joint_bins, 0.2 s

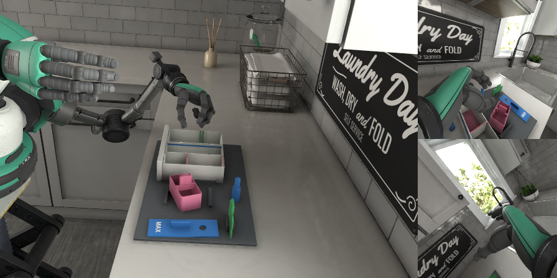R joints 123 73 -46 131 -125 92 -53, 448 -261 1345, 90 41 -17, 44 -87 21, 96, tips 15 -12 123, 21 106 124, 4 106 125, -13 107 122, -28 104 102. L joints 61 31 -14 108 75 -69 39, 570 70 1100, 2 -82 -57, -92 21 -33, 30, tips 15 -24 124, 24 -69 125, 6 -69 125, -10 -40 66, -21 -39 60. Torso joints 160. Base. Camera 619 -796 1521, 0 88 -47, 100 4 7

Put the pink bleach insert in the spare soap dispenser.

128 128 128 128 128 128 128 255 128 128 128 128 128 128 128 128 128 128 128 128 128 128 128 143 121 117 108 142 115 100 80 128 128 128 128 128 128 128 128 128 128 128 128 128 128 128 128 128 128 128
